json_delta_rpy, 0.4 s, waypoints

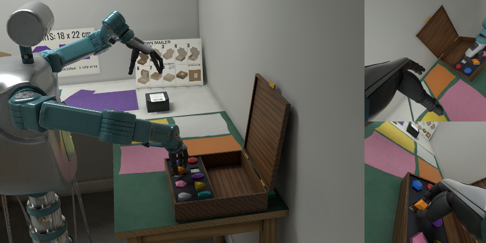R 516 -145 89, 0 0 -100, 62 79 0, 25, tips 14 28 124, 21 67 126, 4 68 126. L 460 119 395, 0 0 -100, -97 24 0, 96, tips 15 12 123, 21 -106 124, 4 -106 125. Base. Camera 233 -1500 899, 20 89 -41, 97 -24 -5

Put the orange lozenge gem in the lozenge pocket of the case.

{"right": {"position": {"x": -0.3, "y": -0.2, "z": -2.4}, "rotation": {"roll": 0.0, "pitch": 0.0, "yaw": -1.0}, "grip": 0.10, "thumb": {"thumb_x": 0.8, "thumb_y": 10.8, "thumb_z": -2.8}, "index": {"index_x": -0.8, "index_y": -7.7, "index_z": -1.8}, "middle": {"middle_x": 0.2, "middle_y": -3.6, "middle_z": -1.0}}, "left": {"position": {"x": -0.1, "y": 0.1, "z": 0.0}}, "base": {"forward": -0.1, "left": 0.1, "turn_left": 0.0}}
